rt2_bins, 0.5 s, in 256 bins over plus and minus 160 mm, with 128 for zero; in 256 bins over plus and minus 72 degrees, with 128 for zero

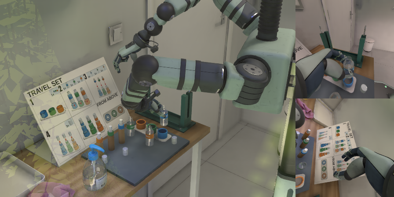R 570 -6 279, 9 -3 -100, 87 49 6, 45, tips 13 10 105, 20 68 105, 5 68 105, -9 34 55. L 409 9 125, -62 -32 -72, -48 87 3, 25, tips 13 -20 104, 20 -58 105, 6 -58 105, -8 -36 47. Base. Camera -63 1332 953, 33 -81 -48, -93 -37 0

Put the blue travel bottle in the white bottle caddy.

0 128 128 128 128 128 128 112 128 128 128 128 128 128 128 128 128 128 128 128 128 128 120 128 128 128 222 128 128 128 128 128 128 128 128 128 128 128 128 128 128 128
